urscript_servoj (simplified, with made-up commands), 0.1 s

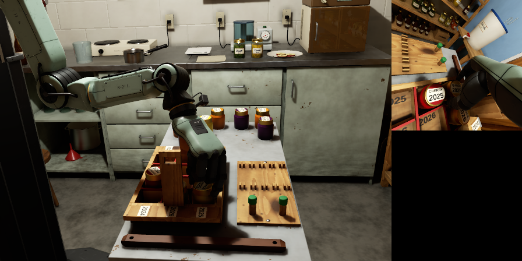R joints -4 11 92 -24 -75 28, 638 -38 83, -7 -12 -99, 89 -45 -1, 36, tips 19 18 149, 19 94 150, 8 53 86, -13 48 78. Torso joints 749. Base. Camera 952 -715 531, -40 83 -38, 91 42 -5
servoj([-0.0617, 0.1925, 1.6113, -0.4248, -1.3028, 0.4857])
rq_move(175)
set_thumb([0.019, 0.018, 0.149])
set_index([0.019, 0.094, 0.150])
set_middle([0.008, 0.053, 0.086])
set_ring([-0.013, 0.048, 0.078])
set_torso([0.749])
set_base([0.000, 0.000, 0.0000])

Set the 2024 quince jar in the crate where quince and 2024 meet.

servoj([-0.0692, 0.1942, 1.6443, -0.4206, -1.3338, 0.4700])
rq_move(173)
set_thumb([0.019, 0.017, 0.149])
set_middle([0.008, 0.053, 0.089])
set_ring([-0.013, 0.048, 0.079])
set_base([0.000, 0.000, -0.0001])
